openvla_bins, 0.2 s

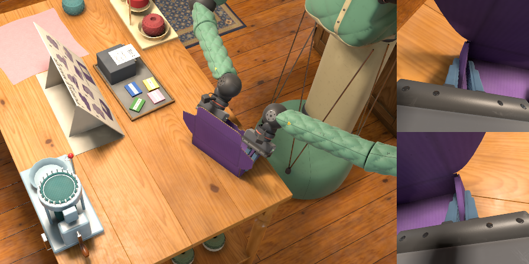R 1 7 1977, -53 83 18, -76 -56 33, 9. L 160 118 1906, -48 83 29, -76 -56 34, 15. Base. Camera 1641, 6 -58 -81

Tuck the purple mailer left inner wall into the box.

128 128 128 128 128 128 15 128 128 128 128 127 127 19 128 128 128
